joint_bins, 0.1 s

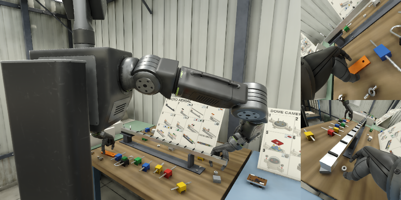R joints 35 75 -70 70 -46 72 92, 331 -442 31, -37 16 -91, 39 92 0, 21, tips 12 16 104, 13 63 105, 5 36 62, -8 33 55, -18 33 50. L joints 61 47 -116 131 2 -71 96, 342 110 27, 0 0 -100, -97 25 0, 31, tips 12 -9 104, 13 -70 105, 5 -37 62, -8 -34 55, -18 -33 50. Torso joints 830. Base. Camera -438 -373 454, 94 29 -17, 30 -96 -1

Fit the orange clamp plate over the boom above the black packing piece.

127 128 128 128 128 127 128 67 128 128 128 128 128 128 128 128 128 128 128 128 128 128 128 128 128 128 128 128 128 128 99 128 128 128 128 128 128 128 128 128 128 128 128 128 128 128 128 128 128 128
